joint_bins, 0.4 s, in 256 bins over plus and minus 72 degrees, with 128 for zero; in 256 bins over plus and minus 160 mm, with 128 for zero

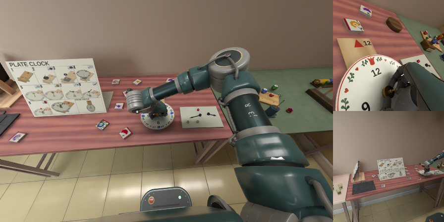R joints 97 10 -115 100 -108 95 -33, 500 10 34, 0 1 -100, 58 -82 -1, 10, tips 17 28 106, 18 64 107, 6 44 72, -10 40 64, -21 39 58. Torso joints 629. Base. Head -5 52. Camera 129 -8 544, 62 -5 -79, -8 -100 0

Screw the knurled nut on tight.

116 120 140 89 164 149 182 0 128 130 128 128 127 128 128 128 126 128 128 126 128 128 126 128 128 128 128 128 128
